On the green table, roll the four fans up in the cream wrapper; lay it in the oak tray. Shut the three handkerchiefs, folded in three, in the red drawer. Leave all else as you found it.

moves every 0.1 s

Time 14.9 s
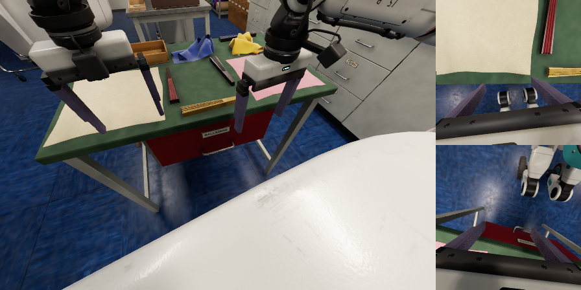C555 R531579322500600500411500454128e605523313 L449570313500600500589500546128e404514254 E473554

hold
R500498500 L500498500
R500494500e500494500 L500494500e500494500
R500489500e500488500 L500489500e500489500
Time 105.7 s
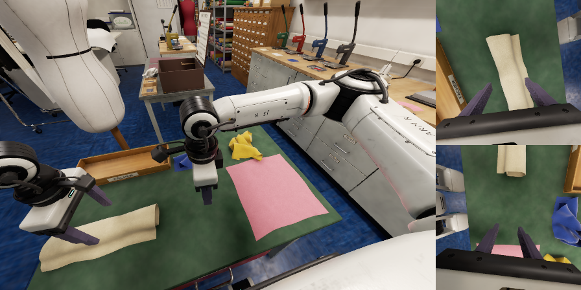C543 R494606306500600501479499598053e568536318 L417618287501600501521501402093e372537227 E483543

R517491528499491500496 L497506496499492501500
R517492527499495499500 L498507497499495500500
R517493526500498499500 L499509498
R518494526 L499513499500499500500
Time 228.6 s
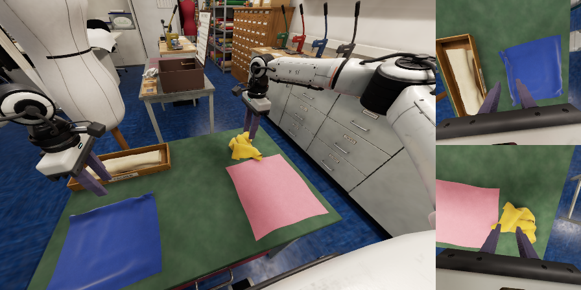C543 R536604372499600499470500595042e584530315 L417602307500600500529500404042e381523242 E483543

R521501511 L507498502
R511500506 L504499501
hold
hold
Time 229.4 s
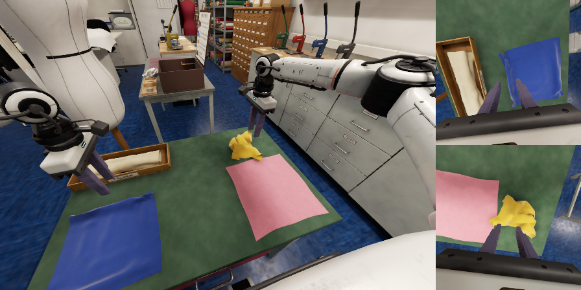C543 R541604375500600501467500594042e585531314 L419602307500600500529500404042e382523243 E483543

R501503506503491501500
R501503507503489501500
R502504508503488500500
R502504509503487500500
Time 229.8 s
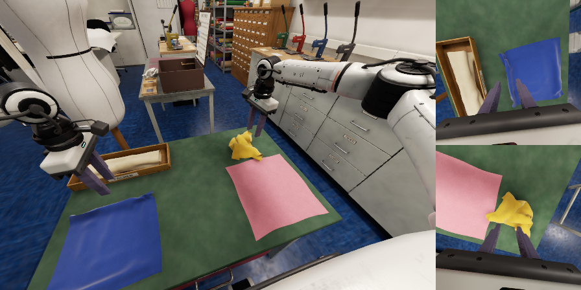C543 R541606378499600504453496588045e586532314 L419602307500600500529500404042e382523243 E483543

R502504510504486500500
R502504510505485500500
R503505510505484500503
R503505511504484500500
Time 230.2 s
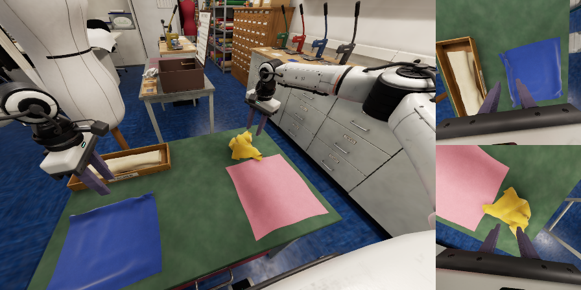C543 R542608383497599511432490573045e587534314 L419602307500600500529500404042e382523243 E483543

R503505512504484499500
R502505512505484499500
R502505511506483499500
R503505511506483499500
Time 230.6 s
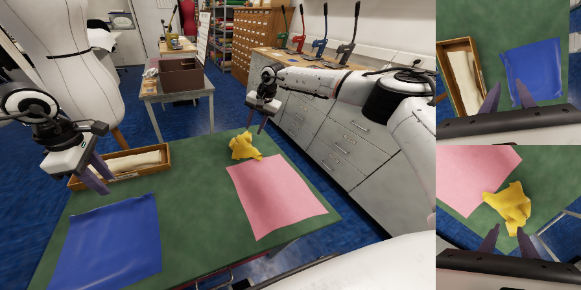C543 R544610388495598518416486552048e588535314 L419602307500600500529500404042e382523243 E483543

R503505511505484498500
R502505511505484498500
R501504511505484498503
R503504511505485498500e501499499
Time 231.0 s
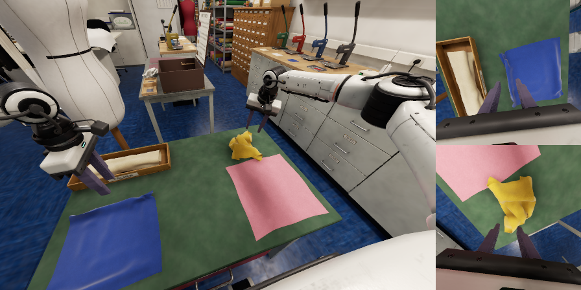C543 R545612393492597523405486528048e588537314 L419602307500600500529500404042e382523243 E483543

R503505510505486497500e501500499 Le501496500
R502504509505487497500
R502504509505488498500
R502504508504489498500
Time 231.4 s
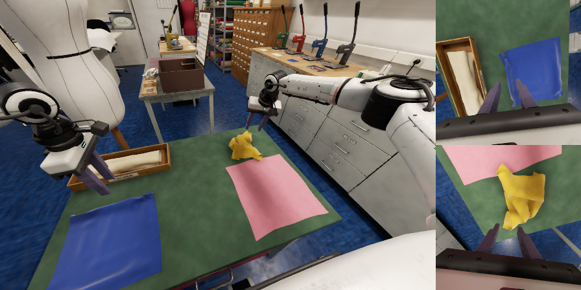C543 R546615397491595529401488508051e589538314 L419602308500600500529500404042e382522243 E483543

R502503507504490498500
R501502507504491498500
R501502505503493498500
R500502504502495498500
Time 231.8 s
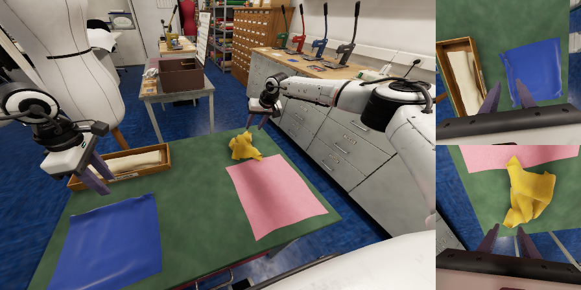C543 R546616400490594532401491495051e589540314 L419602307500600500529500404042e382522243 E483543

R501501502501497499500
hold
hold
hold
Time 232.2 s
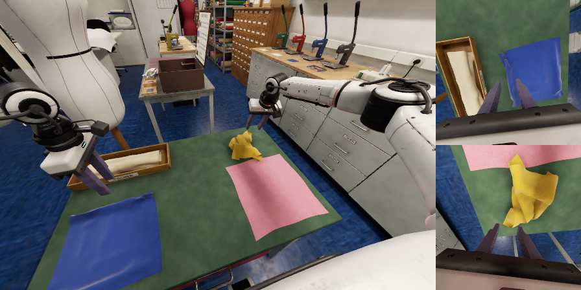C543 R546616400490594532401492493051e589540314 L419602307500600500529500404042e382522243 E483543

R499508503
R498517507
R496524509
R496525510
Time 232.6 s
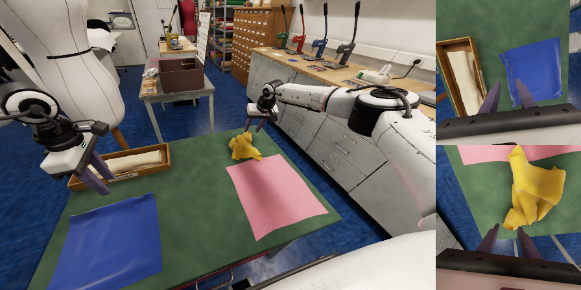C543 R545624403490594532401492493051e585544315 L419602307500600500529500404042e382522243 E483543

R497522509
R498517507
R499510503
R500503501
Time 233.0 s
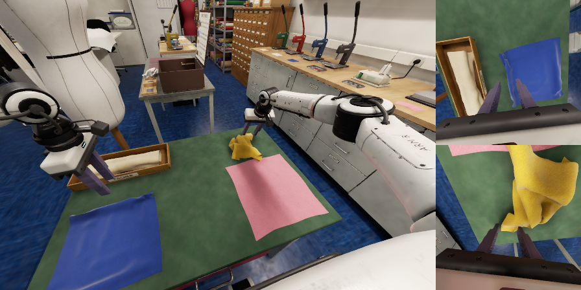C543 R544630405490594532401492493051e580549316 L419602307500600500529500404042e382522243 E483543

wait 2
R500500500500500500460
R500500500500500500460
R500500500500500500460
R500500500500500500460
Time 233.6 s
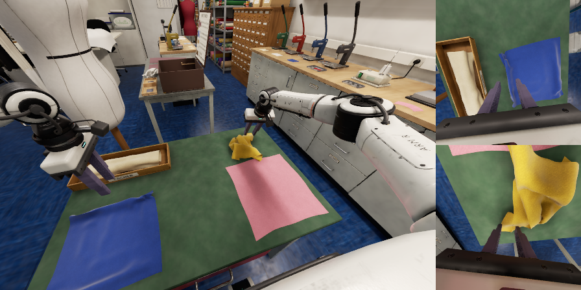C543 R544630406490594532401492493037e580549316 L419602307500600500529500404042e382522243 E483543

R500500500500500500490
R500500500500500500494
R500500500500500500494
R500500500500500500494
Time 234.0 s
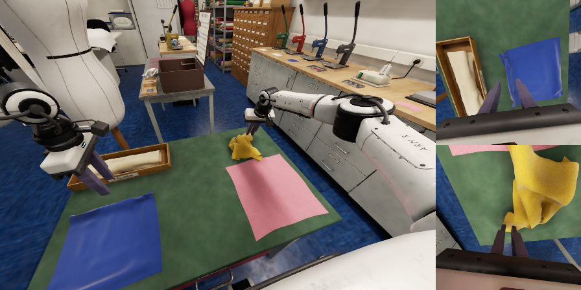C543 R545630406490594532401492493016e580549316 L419602307500600500529500404042e382522243 E483543

R500500500500500500492
R500500500500500500492
hold
R500500500500500500495
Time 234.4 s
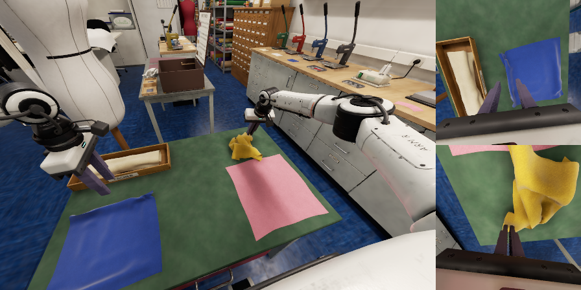C543 R545630406490594532401492493006e580549316 L419602307500600500529500404042e382522243 E483543

hold
hold
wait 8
R500498499499500500517
R500495499498500500540
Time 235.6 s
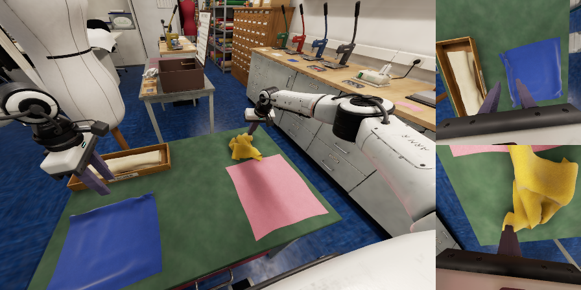C543 R545629405490594531401492493000e579548316 L419602307500600500529500404042e382522243 E483543

R499493498498500499500
R499493497498500499540
R499494498498500499533
R500496499
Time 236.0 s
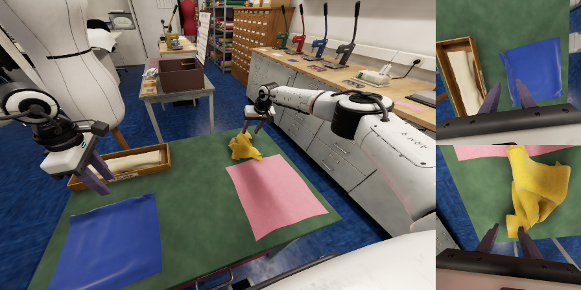C543 R544626405491595529400493493054e578547317 L419602307500600500529500404042e382522243 E483543

R500498499499500500500
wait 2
R500500500
hold
R500499500500500500497
R497495501501498500500
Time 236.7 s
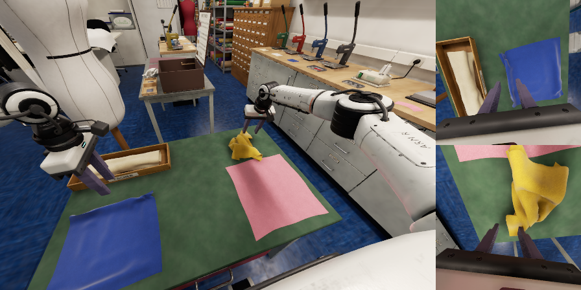C543 R544626404491596528400493494054e578547317 L419602307500600500529500404042e382522243 E483543

R494491502502497499495
R491491503503496499500
R488495503503494499500
R486499504503494499500
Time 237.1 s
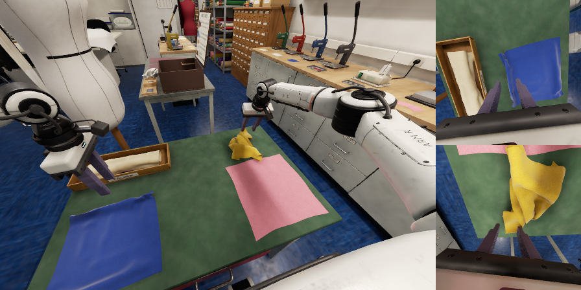C543 R541623405491595531401494487049e578545317 L419602307500600500529500404042e382522243 E483543

R486501504503494499500
R491502502
hold
hold
